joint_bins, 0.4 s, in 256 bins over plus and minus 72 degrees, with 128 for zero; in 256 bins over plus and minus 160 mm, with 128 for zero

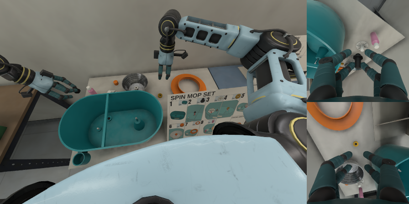R joints 89 47 -86 101 -86 94 75, 465 -179 211, -7 4 -100, -93 36 8, 24, tips 19 -20 131, 19 20 131, -19 24 131, -19 -24 131. L joints 109 68 -116 97 -63 66 39, 500 280 204, 11 -41 -91, 95 31 -3, 29, tips 19 23 131, 19 -22 131, -19 -13 133, -19 13 132. Torso joints 712. Base. Camera 116 -18 611, 46 -14 -88, -29 -96 0

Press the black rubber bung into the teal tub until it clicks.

128 128 128 128 128 128 128 55 128 128 128 128 128 128 128 128 128 128 128 128 104 120 128 113 137 114 99 65 128 128 128 128 128 128 128 128 128 128 128 128 128 128 128 128
